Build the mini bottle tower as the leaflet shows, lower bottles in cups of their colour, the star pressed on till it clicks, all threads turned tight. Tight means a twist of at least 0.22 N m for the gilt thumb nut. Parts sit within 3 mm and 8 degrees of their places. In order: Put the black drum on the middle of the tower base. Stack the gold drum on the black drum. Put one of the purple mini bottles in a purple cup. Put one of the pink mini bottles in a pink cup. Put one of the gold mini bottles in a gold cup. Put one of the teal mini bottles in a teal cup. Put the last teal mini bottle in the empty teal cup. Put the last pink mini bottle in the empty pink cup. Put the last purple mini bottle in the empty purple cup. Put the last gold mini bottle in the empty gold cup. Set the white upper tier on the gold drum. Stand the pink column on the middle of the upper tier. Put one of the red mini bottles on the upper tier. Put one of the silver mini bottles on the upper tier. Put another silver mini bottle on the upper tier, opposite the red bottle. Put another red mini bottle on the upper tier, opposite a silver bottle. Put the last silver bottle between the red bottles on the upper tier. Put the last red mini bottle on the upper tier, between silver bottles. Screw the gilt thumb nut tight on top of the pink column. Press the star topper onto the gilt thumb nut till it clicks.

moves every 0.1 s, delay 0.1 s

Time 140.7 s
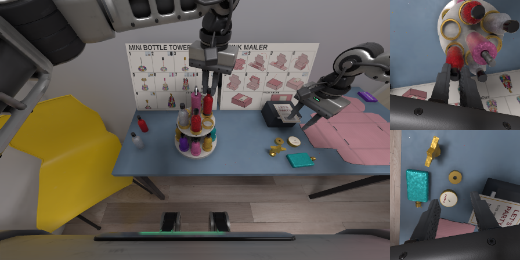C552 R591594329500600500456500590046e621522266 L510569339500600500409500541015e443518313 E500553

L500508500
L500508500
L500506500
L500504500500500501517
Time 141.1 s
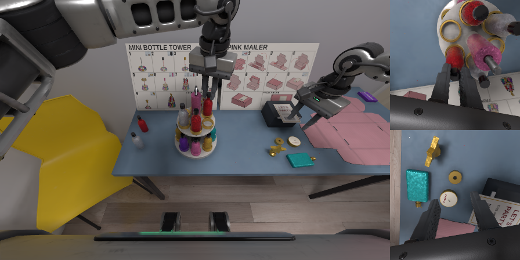C552 R591594329500600500456500590046e621522266 L510572339500600500409500541015e443520313 E500553

hold
hold
hold
L500499500
L500493500499500499500
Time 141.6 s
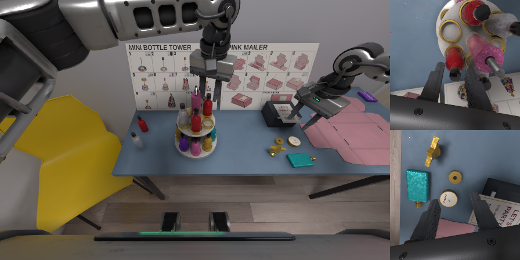C552 R591594329500600500456500590046e621522266 L510573339499600500409499541032e443520313 E500553

L499486501
L496477503500497500500
L491471505500494500503
L477477511500491500500
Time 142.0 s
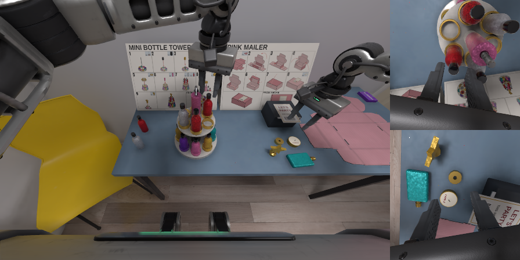C552 R591594329500600500456500590046e621522266 L509565340500600499408500538032e442516312 E500553

L463488516500489500500
L454496509500487500500
L450499498500487500500
L449500489500488500500e449497487
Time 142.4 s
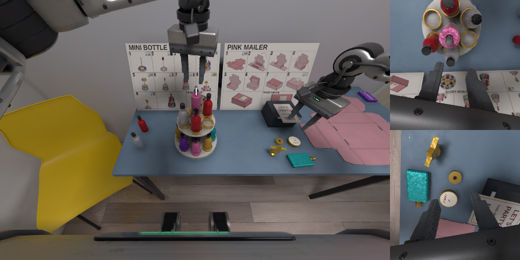C552 R591594329500600500456500590046e621522266 L496560345500600499403500524035e432515311 E500553

L449500484500488500500
L450500481500488500500
L450500480500489501500
L450500481500489501500
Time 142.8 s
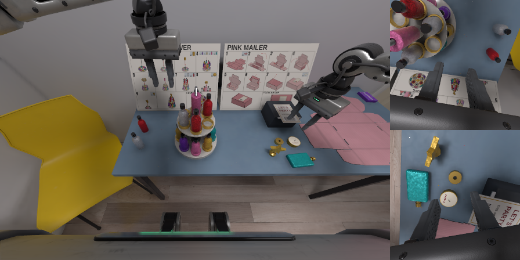C552 R591594329500600500456500590046e621522266 L471561338501600500400501504035e405515302 E500553

L450501482500488500500
L451508482499486500500
L455517483499484500500
L465531487499485501500e472514473
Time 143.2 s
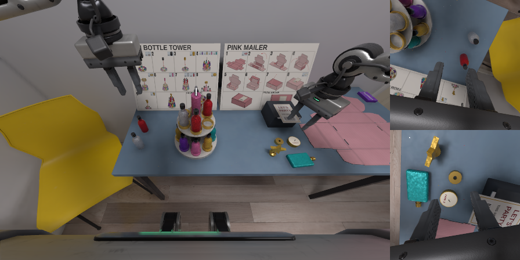C552 R591594329500600500456500590046e621522266 L450563330501600500401501485035e388519290 E500553

L476542491500488501500e482514481
L488549495500489500500
L496552498500489500500
L499550500500490500500
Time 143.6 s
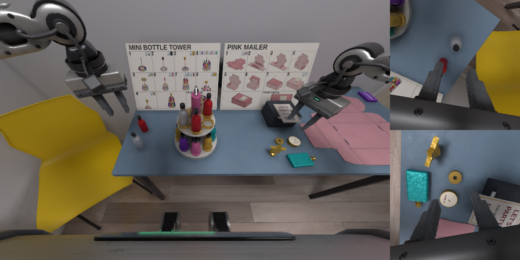C552 R591594329500600500456500590046e621522266 L441581327500600500406500466035e382526284 E500553

L500545500500491500500
L500532500500494500500
L500520500
L500509500
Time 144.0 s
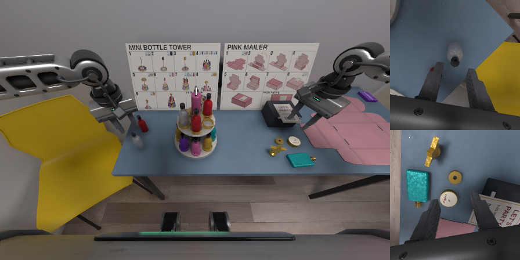C552 R591594329500600500456500590046e621522266 L441598327500600500410500456035e383532285 E500553

L500503500
hold
hold
L500504500
L500509500
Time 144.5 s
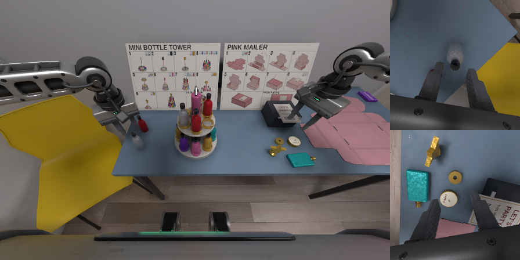C552 R591594329500600500456500590046e621522266 L441599327500600500410500456035e383532285 E500553

L500514500
L500515500
L500511500
L500507500
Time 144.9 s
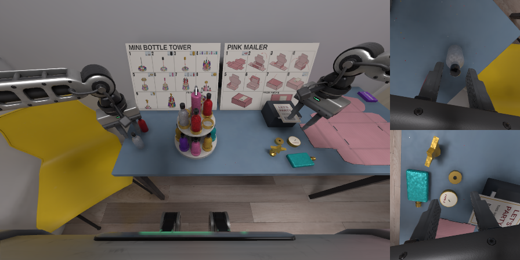C552 R591594329500600500456500590046e621522266 L441605327500600500410500456035e383534286 E500553

hold
hold
L500500500500500500476
hold
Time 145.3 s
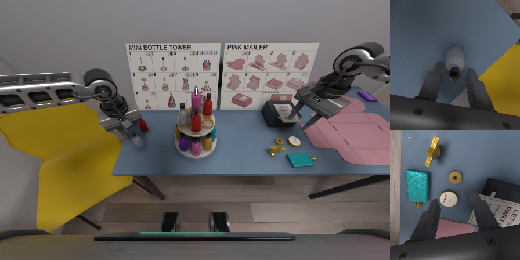C552 R591594329500600500456500590046e621522266 L441606327500600500410500456035e383535286 E500553

hold
L500500500500500500495
L500499500
L500493500500500500494
L500484500500500500504
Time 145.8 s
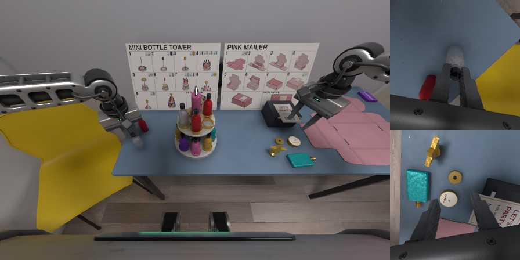C552 R591594329500600500456500590046e621522266 L441606327500600500410500456015e383535286 E500553

Re500500500 L501470500e498486498
L501458500e499481498
L500450500
L500447500
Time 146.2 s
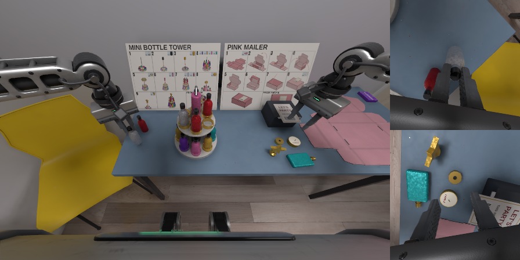C552 R591594329500600500456500590046e621522266 L441595327500600500410500456015e383530285 E500553

L500445500
L500445500
L500445500
L502446500e506478502
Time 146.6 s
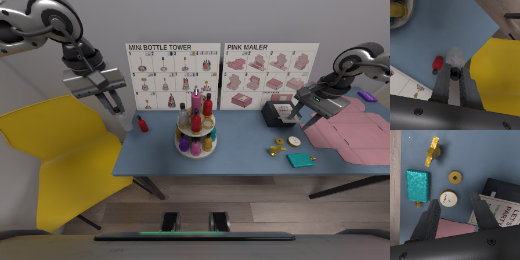C552 R591594329500600500456500590046e621522266 L441568327500600500410500456015e383520284 E500553

L509448500e511475506
L518451499
L532463497
L544475496
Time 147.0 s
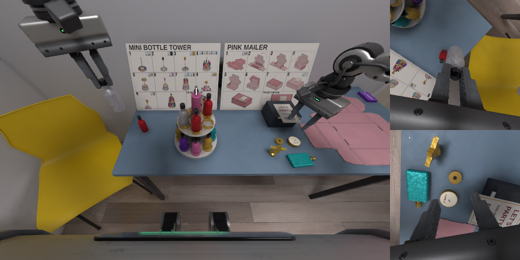C552 R591594329500600500456500590046e621522266 L444549327500600500410500456015e387512287 E500553

L551488495
L554496495e535485522
L554500495e537486520
L554500495e540488519
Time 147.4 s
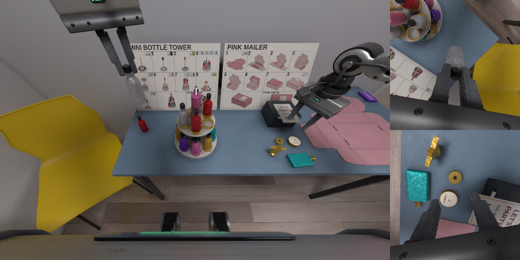C552 R591594329500600500456500590046e621522266 L468542324500600500410499456015e406504298 E500553

L555500494e542490518
L555500495e545491515
L554500499
L552500505
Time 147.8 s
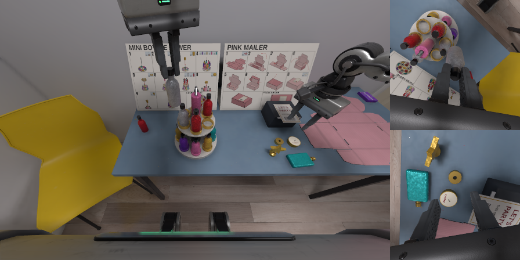C552 R591594329500600500456500590046e621522266 L491542321500600499410499456015e425500305 E500553

L544504514
L533511519
L519525515
L508539508
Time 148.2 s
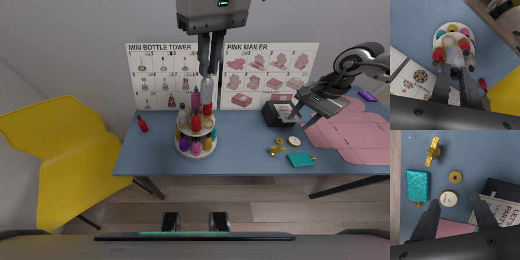C552 R591594329500600500456500590046e621522266 L509545327500600499410500456015e441502308 E500553

L502545503
L500543501
L499533500e497512504
L499521500
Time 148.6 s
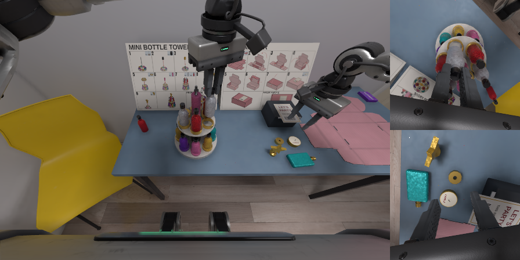C552 R591594329500600500456500590046e621522266 L510564328500600500410500456015e440510311 E500553

L499509500
hold
hold
hold
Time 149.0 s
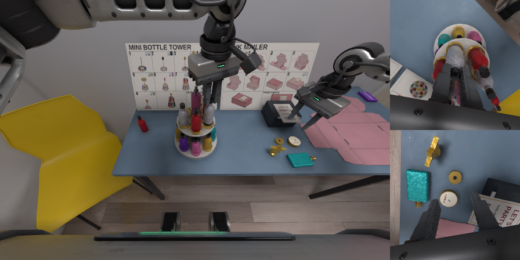C552 R591594329500600500456500590046e621522266 L510567328500600500410500456015e440511311 E500553

L500501500
L500504500501500501500
L500506500
L500507499
L500508499
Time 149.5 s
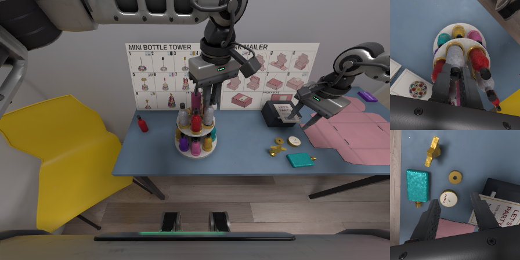C552 R591594329500600500456500590046e621522266 L510570328499600501410499456015e440512311 E500553

L500508500
L500506501
L500504500500500500517
hold
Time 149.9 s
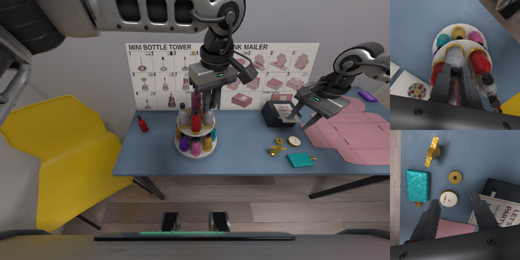C552 R591594329500600500456500590046e621522266 L510572328499600501410500456024e440513312 E500553

hold
hold
L500499500
L500493500
L499485500500500499500
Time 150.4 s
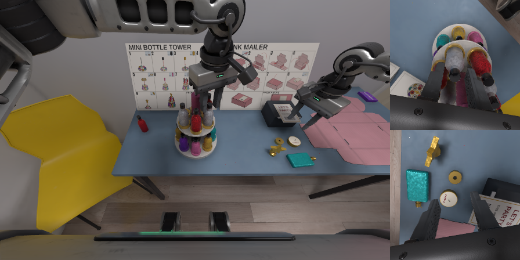C552 R591594329500600500456500590046e621522266 L510571328499600500410499456032e440513312 E500553

L495476498
L489471494500500500503
L475478488
L462488486
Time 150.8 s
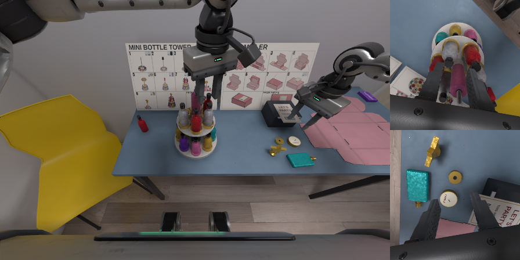C552 R591594329500600500456500590046e621522266 L504561325500600501410500456035e433508310 E500553

L452496494
L449499506
L449501516e460504487
L450500522
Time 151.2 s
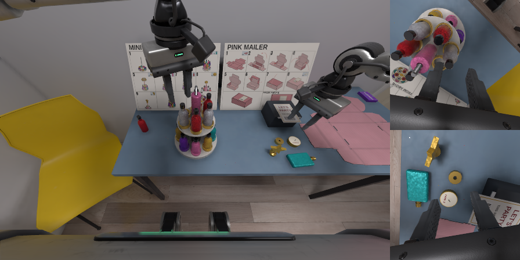C552 R591594329500600500456500590046e621522266 L483560327500600501410500456035e414509305 E500553

L451500524
L451501524
L451500525
L451501524
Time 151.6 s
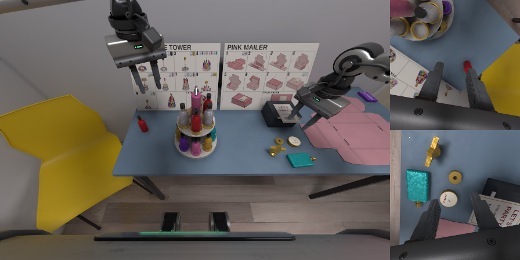C552 R591594329500600500456500590046e621522266 L465560336500600500410500456035e404512301 E500553

L453507524
L455515522e483510489
L464529518e487512492
L475542512e491516496
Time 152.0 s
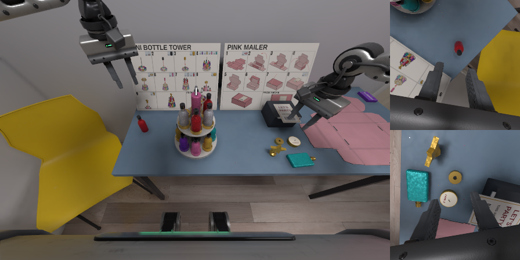C552 R591594329500600500456500590046e621522266 L445565346500600500410500456035e395516296 E500553

L487550507
L495552503
L500551500
L500546499500499500500
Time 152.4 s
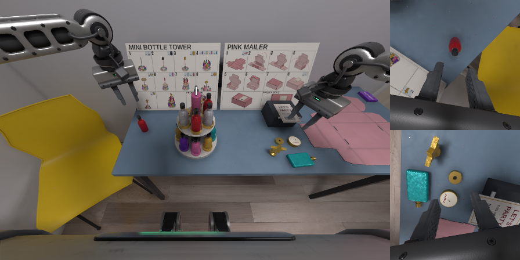C552 R591594329500600500456500590046e621522266 L440589349500600500410500456035e393526295 E500553

L500534500
L500521500
L501509500
hold
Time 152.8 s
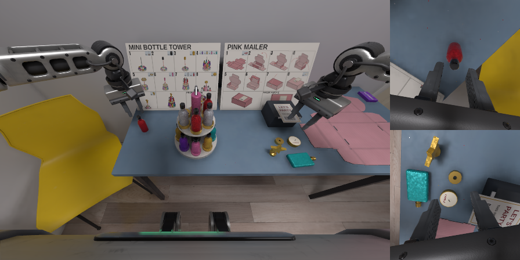C552 R591594329500600500456500590046e621522266 L440599349500600500410500456035e393530296 E500553

hold
L500500500
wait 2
L500504500
L500509500
L500514500
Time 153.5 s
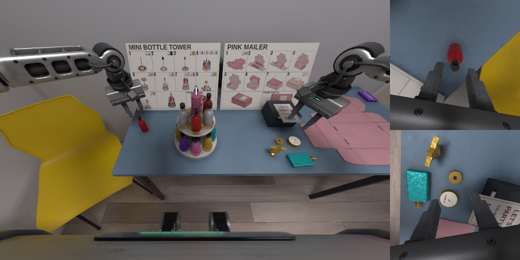C552 R591594329500600500456500590046e621522266 L441601349500600500410500456035e393531296 E500553

L500515500
L500512500
L500507500
L500503501
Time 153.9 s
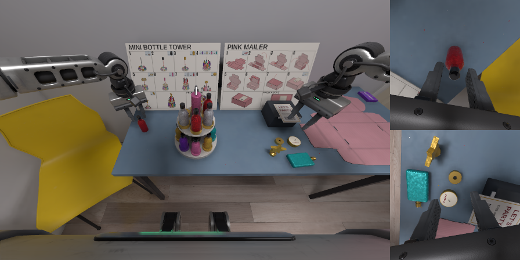C552 R591594329500600500456500590046e621522266 L441606349500600500410500456035e394534297 E500553

hold
hold
L500500500500500500476
hold
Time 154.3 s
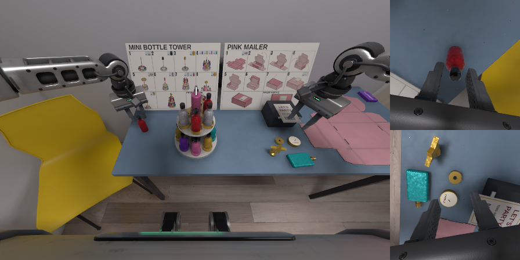C552 R591594329500600500456500590046e621522266 L441606349500600500410500456029e394534297 E500553

hold
L500500500500500500495
L500498500
L500493500500500500494
L500484500500500500504
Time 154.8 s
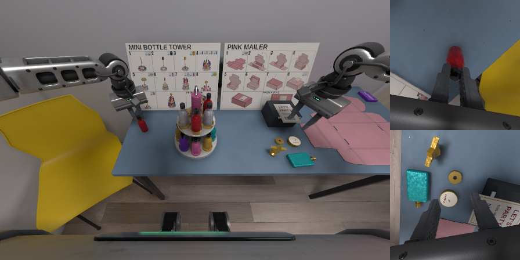C552 R591594329500600500456500590046e621522266 L441605349500600500410500456015e394533297 E500553

L500470500
L501457500e498478497
L506451499
L513453497
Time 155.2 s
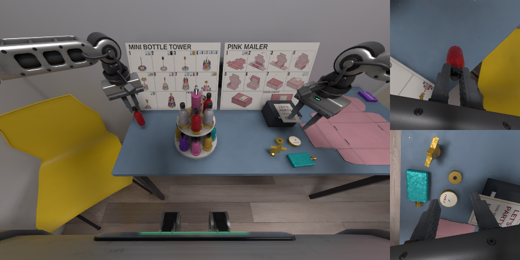C552 R591593329500600500456500590046e621522266 L441588349500600500410500456015e393525296 E500553

L528462495
L542472493
L550479492
L551480492
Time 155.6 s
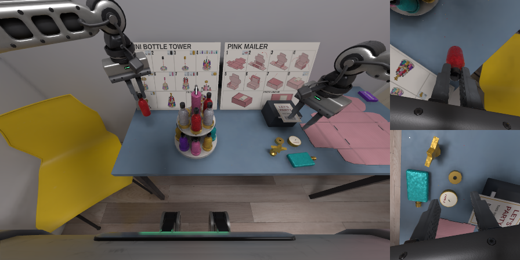C552 R591593329500600500456500590046e621522266 L457575346500600500410500456015e401519301 E500553

L551480492
L551480491
L550482491e534486513
L546483493
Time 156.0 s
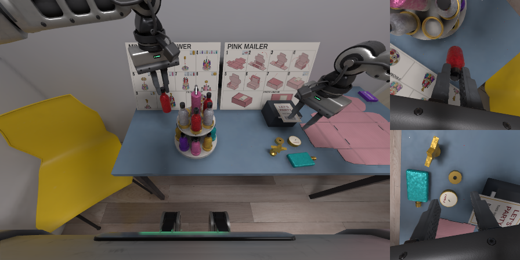C552 R591593329500600500456500590046e621522266 L479567342500600500410500456015e416514307 E500553

L535489495
L522497496
L510504498
L503509499
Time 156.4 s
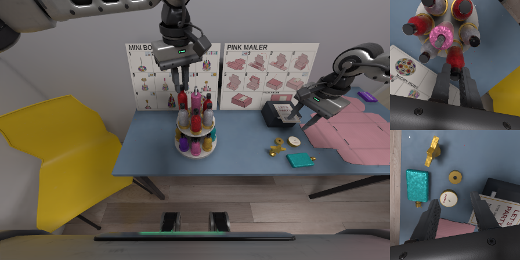C552 R591594329500600500456500590046e621522266 L490566340500600500410500456015e424513310 E500553

L501507500
L500503500
hold
hold
hold
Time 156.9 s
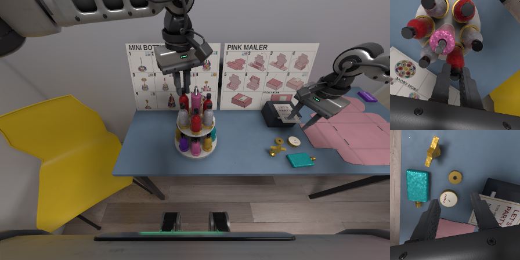C552 R591594329500600500456500590046e621522266 L490568340500600500410500456015e424514310 E500553

R500506500500500500504 L500501501
R500514500 L499503501
R500526500e499511505 L499506500
R500537500 L500507500
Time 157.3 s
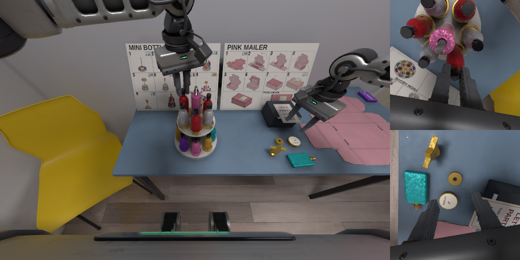C552 R591600329500600500456500590050e621525267 L490569340500600500410500456015e424515310 E500553

R500542500 L500508500
R499540500 L500509500
R499530499 L500507500
R500519499 L500504500500500500517
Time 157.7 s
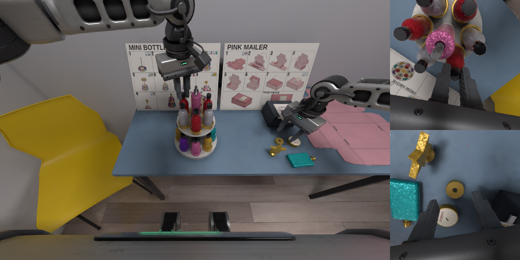C552 R590615329500600499456500590050e620529271 L490572340500600500410500456015e424516310 E500553

R501508500
R500502501
hold
L500499500
R500500499 L500493500
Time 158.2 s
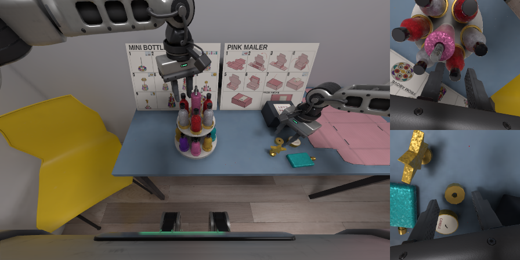C552 R590618329500600500456500590050e619530272 L490573340500600500410500456032e424517310 E500553

L499485500
L494476499
L486473497
L471483493
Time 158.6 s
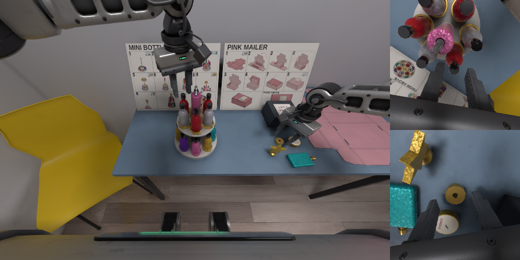C552 R590618329500600500456500590050e619530272 L488565340500600500410500456032e421513309 E500553

L457498490e460499484
L449507489e453504479
L447510488e454507476
L446511488e456510473
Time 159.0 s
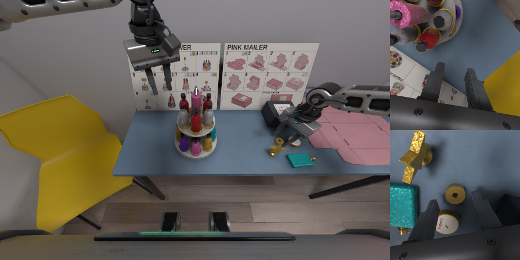C552 R590618329500600500456500590050e619530272 L469564336500600500410500456032e403514301 E500553

L446511488e458511470
L446510488e461511467
L447510488e465510465
L449510489
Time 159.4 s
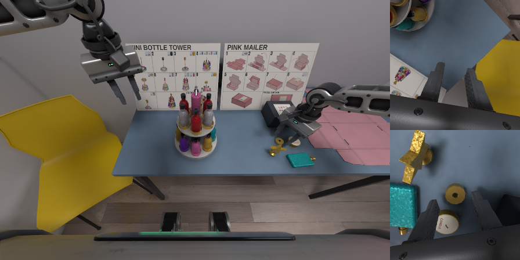C552 R590618329500600500456500590050e619530272 L446569331500600500410500456032e386519287 E500553

L454509490
L466507492
L478504496
L490501498
